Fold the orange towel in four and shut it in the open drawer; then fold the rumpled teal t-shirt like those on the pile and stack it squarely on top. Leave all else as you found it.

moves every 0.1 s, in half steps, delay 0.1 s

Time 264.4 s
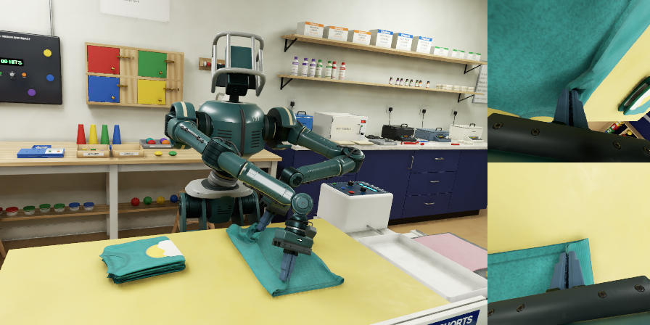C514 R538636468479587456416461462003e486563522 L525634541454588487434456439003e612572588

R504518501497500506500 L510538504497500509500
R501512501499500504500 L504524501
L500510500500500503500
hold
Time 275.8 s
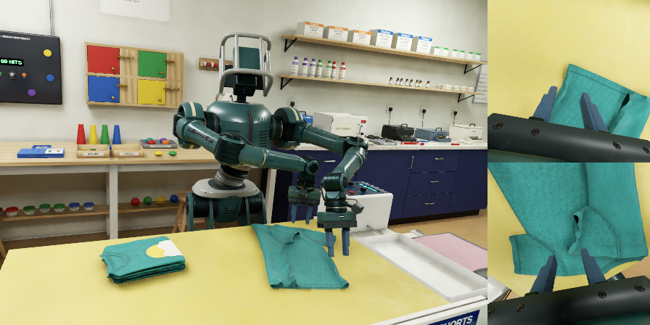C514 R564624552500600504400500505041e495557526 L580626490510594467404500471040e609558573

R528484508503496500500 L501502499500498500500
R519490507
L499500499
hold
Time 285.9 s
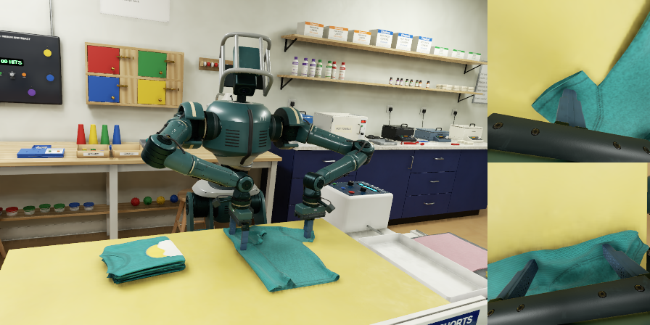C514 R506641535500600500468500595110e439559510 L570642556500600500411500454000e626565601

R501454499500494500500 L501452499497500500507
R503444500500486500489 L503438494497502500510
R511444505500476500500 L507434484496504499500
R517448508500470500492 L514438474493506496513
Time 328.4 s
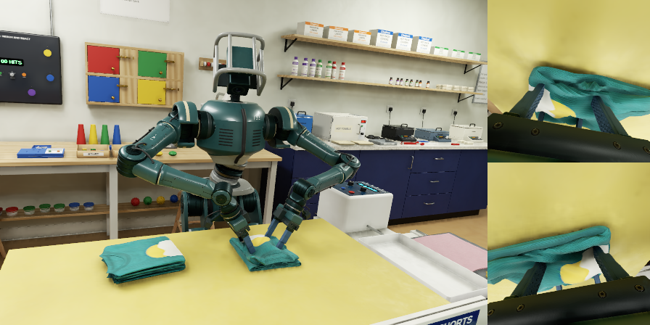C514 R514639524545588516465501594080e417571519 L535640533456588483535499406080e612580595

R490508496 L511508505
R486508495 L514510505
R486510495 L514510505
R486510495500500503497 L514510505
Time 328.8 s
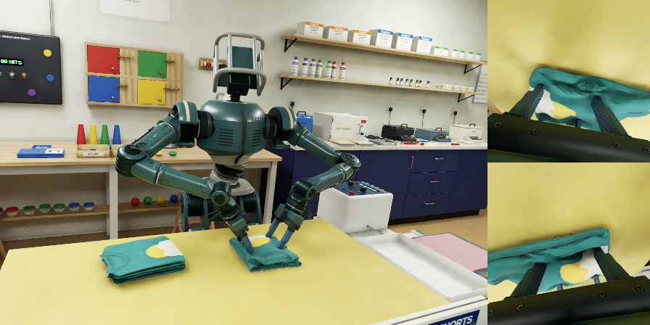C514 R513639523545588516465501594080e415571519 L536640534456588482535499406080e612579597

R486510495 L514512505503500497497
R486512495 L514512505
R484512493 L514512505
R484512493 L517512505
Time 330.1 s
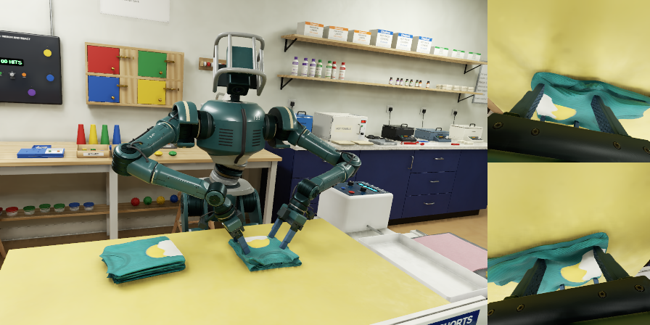C514 R510639522545588516465501594080e413571520 L538640535455587482535499406080e614579599

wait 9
R490498496 L514498503506498494500
R489480495500500506500 L517480505
R489454495499498507500 L516454504503502491500
R490434496495494509497 L516432504503510489500
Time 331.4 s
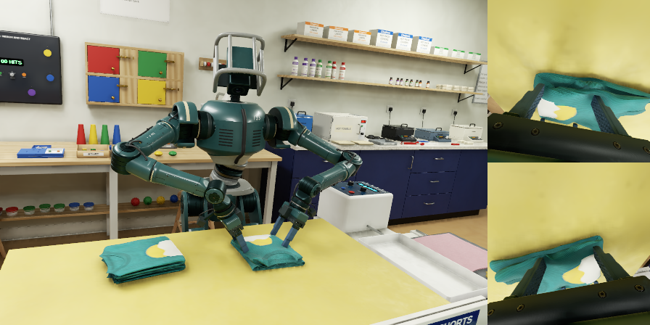C514 R508634521543589516464500593080e411568520 L541635536458589484534500406080e615576599

R489430497493490510500 L517424505500518483500
R489438497492488512500 L517428505498524479500
R489444500490486513500 L517434505498528479500
R489452503490486513500 L517442505498528479500
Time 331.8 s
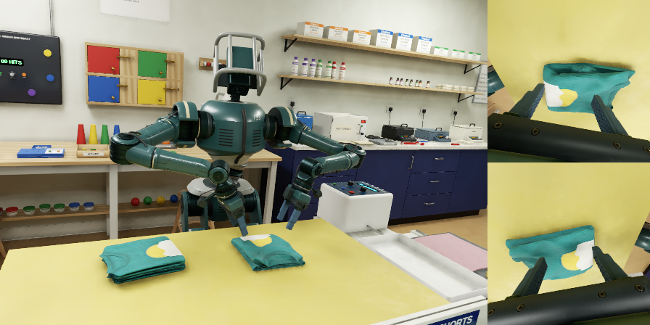C514 R505620521534593514456502590077e412560518 L545619537468594490518495402080e616567595

R492458503490486510500 L519448507498528479500
R492464503490488510500 L517454505498530482500
R492468503495490509500 L516458507500532486500
R493470504496490507496 L514460508501532487500
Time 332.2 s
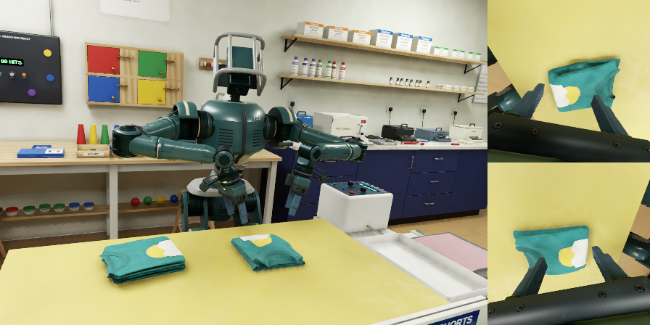C514 R503612522526596510448505585077e414555517 L548609538480598494494493400080e615560592

R493472504496492507500 L513462510501532487500
R494474503496492504495e506476497 L514464511501532487500
R494476506496492504500 L513468512501532487500
R493478507497492506497 L512470514501534487500
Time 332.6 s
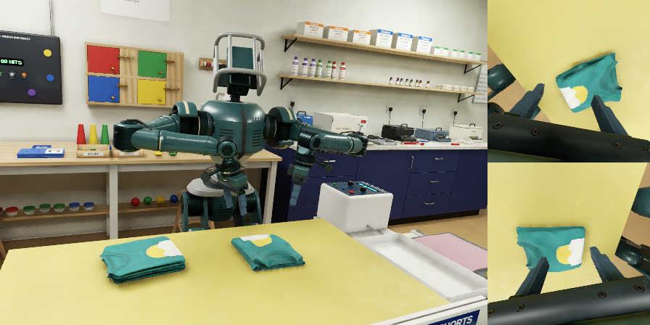C514 R502606523521597509443505582071e415550516 L551601541488599499470495405080e615555590

R493480507497492506500 L510472515503534489500
R494484506494492506497 L509476514503532489500e498474493
R494488506494492506500 L509480514501530487500
R494492506497492506500 L509484514501528487500
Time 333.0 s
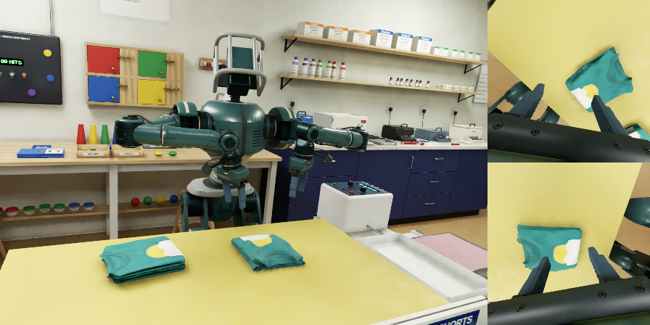C514 R501602524516598507438505578065e416548516 L554595544497600501447500415080e614550588

R497494506 L506490511500522492500
R499498504499498501500 L504496507501514496500
R499500501499498501500 L503500503501506499500
hold
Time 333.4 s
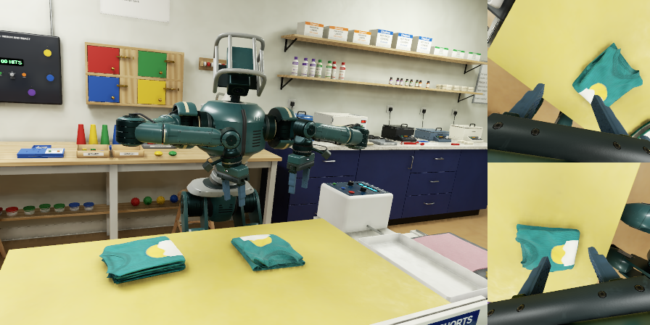C514 R500601525514599506435505576065e417547516 L555594545502600502437503422080e614549588

R500502500
L500500500
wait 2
R507504504500502500500 L502496504500506500500
R516510510499504501497 L504490510500512500500
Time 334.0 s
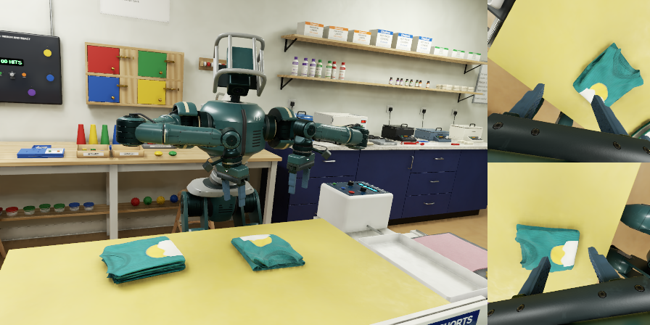C514 R500602525514599506435505576065e417547516 L554594545502600502437503422080e614549588

R526518516496508504500 L510482518500520500500
R536526520494512506497 L513476524499528501500
R540530525495514509500 L515472525499534501500
R539530523495514509500 L516472527499536501500
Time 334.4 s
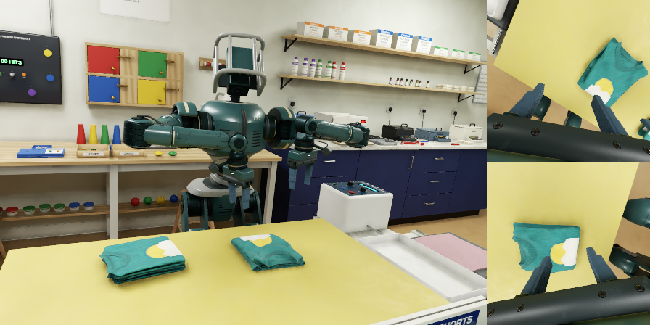C514 R507606529511599502441505580059e429548513 L557589550501600501424502434080e617547593

R536530520493514507500 L515476525499534501500
R532530519493514507497 L513478524500534500500
R526532516494514506500 L513480521500536500500
R523530514496512504500 L513482521500536500500
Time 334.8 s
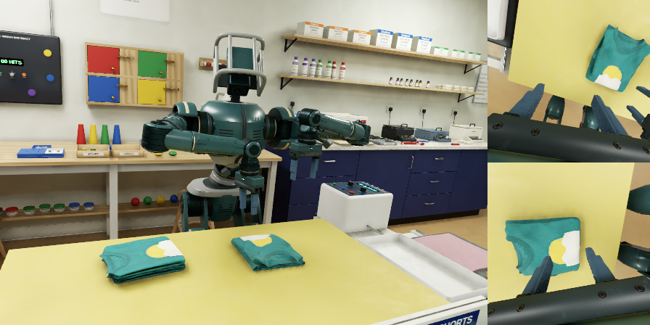C514 R513612533505600497448505585056e439549512 L559584554501600500411501454080e619546597

R519530512497508503500 L512484520500534500500
R519530512497506500500 L510486518500534500500
R517530511497506497500 L512488517501536499500e507494518
R516530510497506497500 L512490517501536499500e506486520
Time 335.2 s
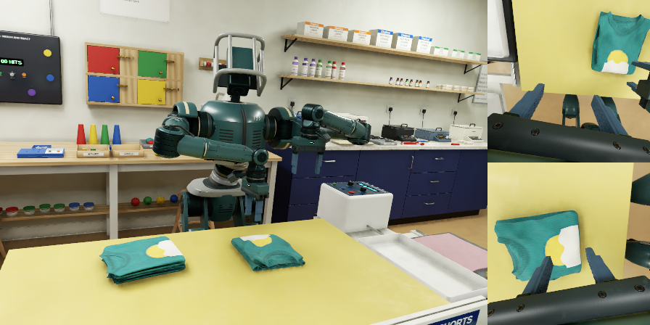C514 R518619536503600495454506589056e447553512 L562581559500600499402500479080e621546602

R514530508496504499500 L510490515500534500500e506478525
R512530508497504500500 L510490513500534500500
R509530508499504499500 L510492513501534499500
R507526504497506497500 L509496511503532500500
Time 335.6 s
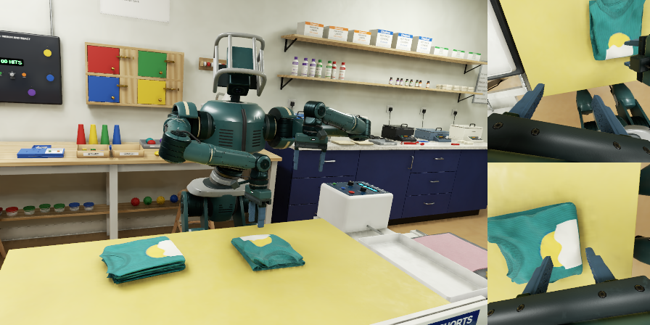C514 R521626538503600492458509590056e452558513 L565578562500600499400501509080e622543607

R504518501 L506498508501524501500
R500512500499502499500 L504498504500514500500
R500506500
L500500500500502500500
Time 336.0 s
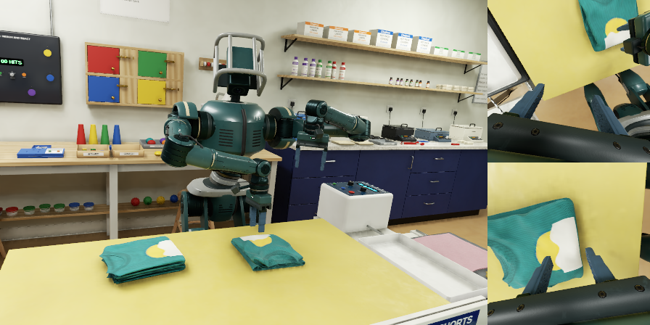C514 R522630539504599490461511591056e453559513 L566578564500600500403500524080e623543608

hold
hold
R500514500
R500528500
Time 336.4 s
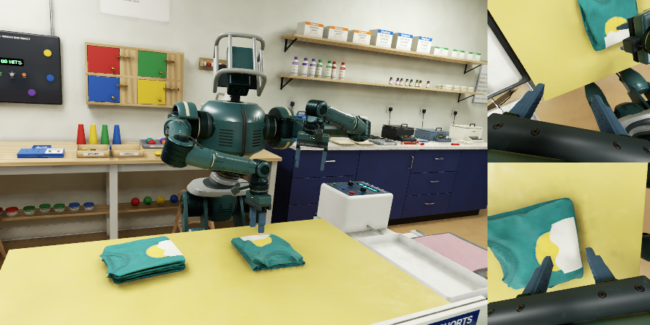C514 R522630539505599490461511591056e453560513 L566578564500600500403500525080e623543608

R499532501
R499532501501500501500
R500532500
R500530500e506510503
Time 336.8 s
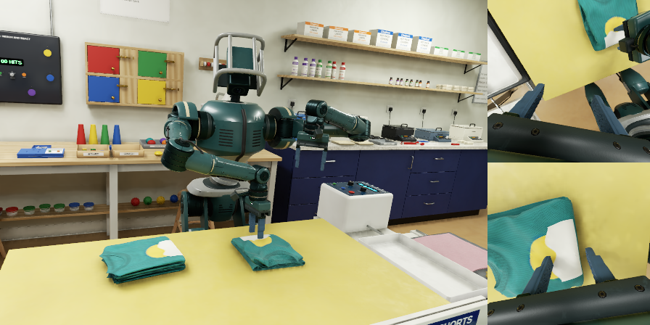C514 R522637539504600491461510591056e453564514 L566578564500600500403500525080e623543608

R499518501
hold
R500500500
hold
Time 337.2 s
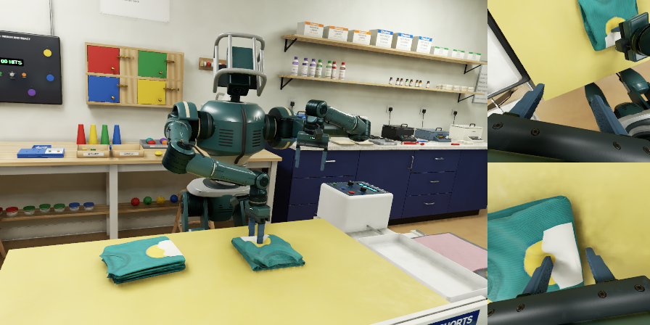C514 R522641539504600491461510591056e454564514 L566578564500600500403500525080e623543608

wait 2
R500502500
R500504500
hold
R500502500
R500504500
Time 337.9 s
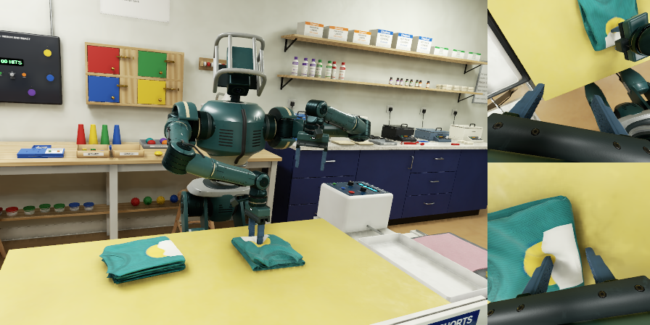C514 R522641539504599491461510591056e454565514 L566578564500600500403500525080e623543608

R500504500500500500493
R501502499
R501500496500500500489
R503500494
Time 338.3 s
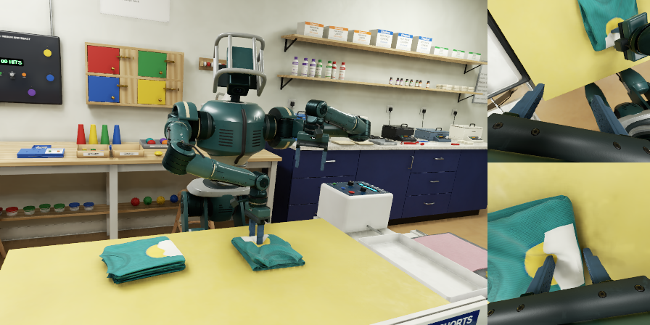C514 R522641538504599491461510591042e454565514 L566578564500600500403500525080e623543608

R503502494500500500490
R503502494500500500490
R503502494500500500492
R503504494
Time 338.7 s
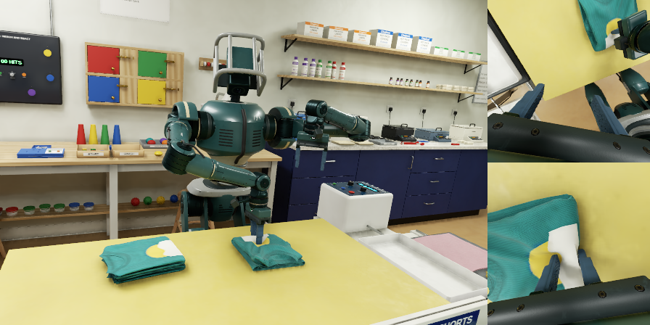C514 R523642537504599490461510591025e454565514 L566578564500600500403500525080e623543608

R503504494500500500494
R503504494
R503504494501500501491
R501504493
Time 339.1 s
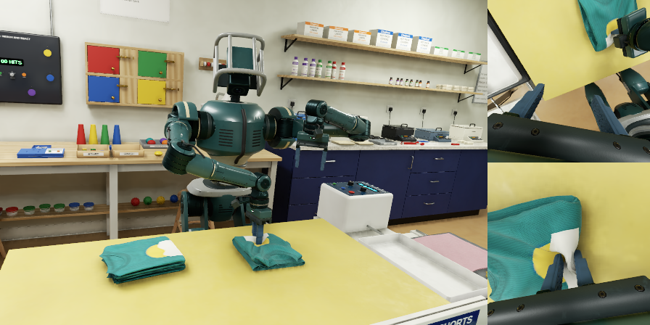C514 R523642536504599490461510591012e454565514 L566578564500600500403500525080e623543608

R501504493500500500495
R501504493
R501506493
R503504491
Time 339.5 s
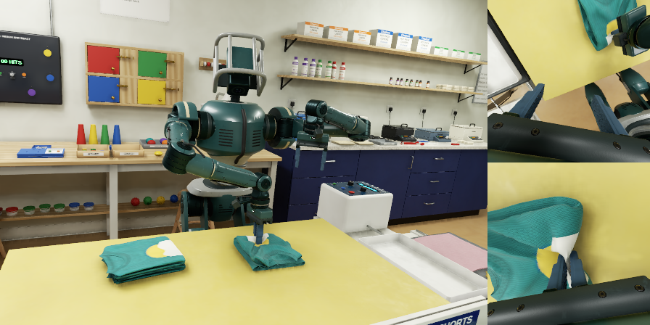C514 R524641535505599490461511591008e454565514 L566578564500600500403500525080e623543609

R501504493
R500504494
hold
hold
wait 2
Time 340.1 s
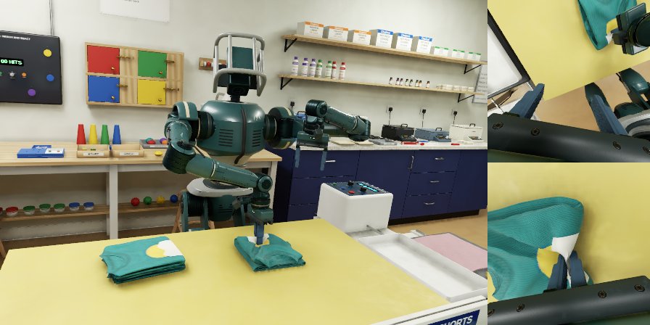C514 R524641534504599491461510591007e454564514 L566578564500600500403500525080e623543608

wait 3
R500494497499500501500
R500482494
R503464491496500499500
R505448486494500497500
R508438480494500497500
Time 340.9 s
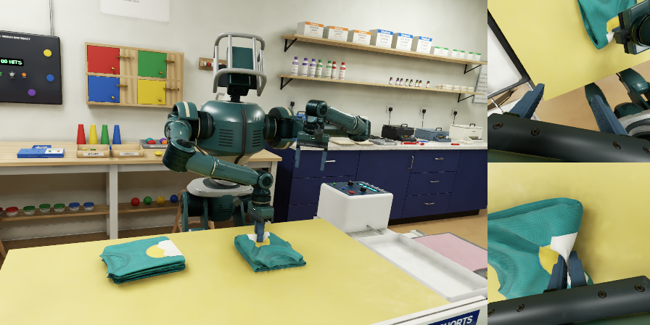C514 R524636533505599488461512591007e454560513 L566578564500600500403500525080e623543608

R509436476496500499500
R511438471494500500500
R512440470496500499500
R513440469494500497500
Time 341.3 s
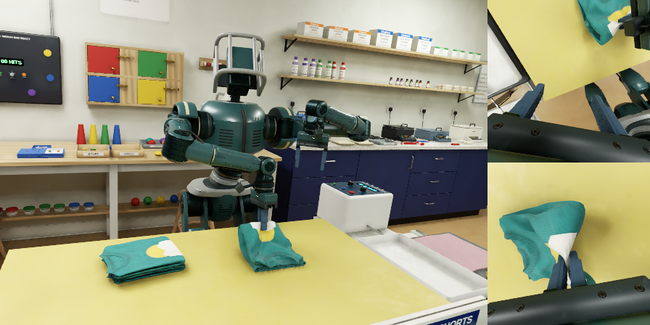C514 R527622527506599485461516591007e453553512 L566578564500600500403500525080e623543608

R513440466494500497500
R512440464496500499500
R509442464496500499500
R505440469494502497500
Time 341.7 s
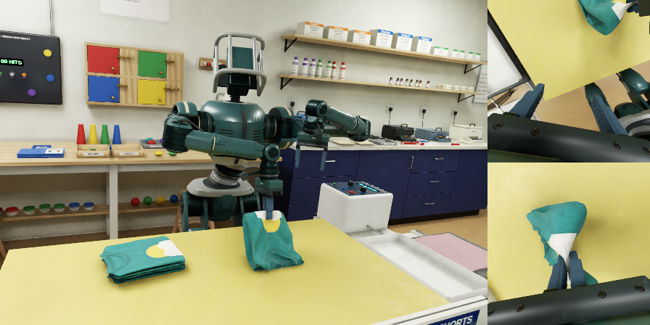C514 R529609520507598482461520590007e452546512 L566578564500600500403500525080e623543608

R501440473494506497500
R492440476494510500500
R487446479494512500500
R486458486496510499500
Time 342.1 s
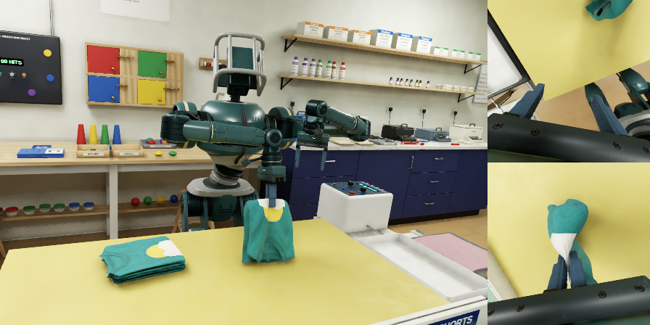C514 R529596514507597477467524591007e450539513 L566578564500600500403500525080e623543608

R488474492497506497500
R493488496
R499496499
hold
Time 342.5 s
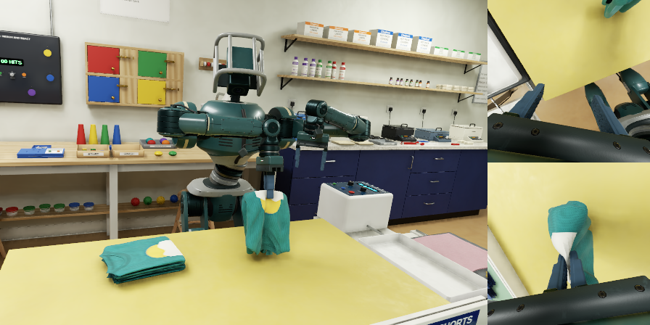C514 R526591512508597475471526592007e448537513 L566578564500600500403500525080e623543608

hold
hold
hold
hold
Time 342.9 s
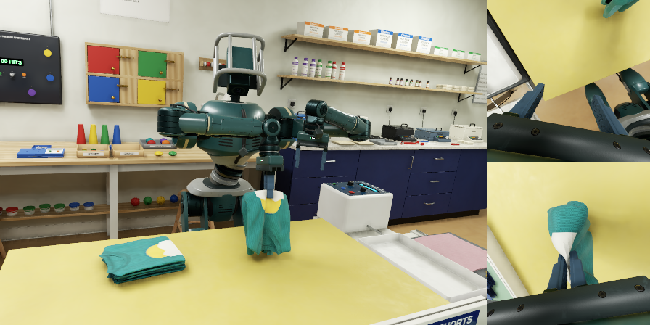C514 R527591512508597475470526592007e448537513 L566578564500600500403500525080e623543608

hold
hold
hold
hold
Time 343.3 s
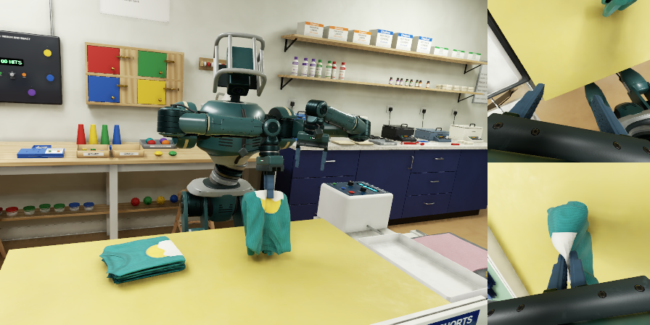C514 R527591512508597475470526592007e448537513 L566578564500600500403500525080e623543608

hold
hold
hold
hold
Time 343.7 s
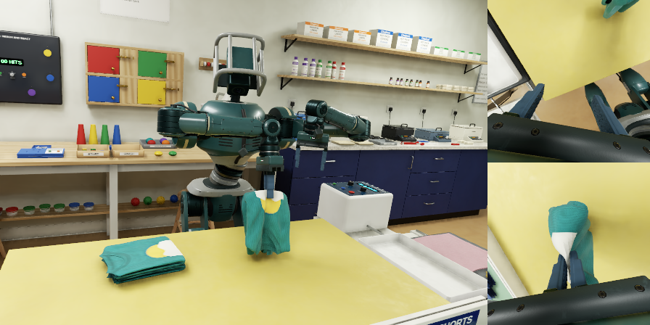C514 R527591512508597475470526592007e448537513 L566578564500600500403500525080e623543608

hold
hold
hold
hold
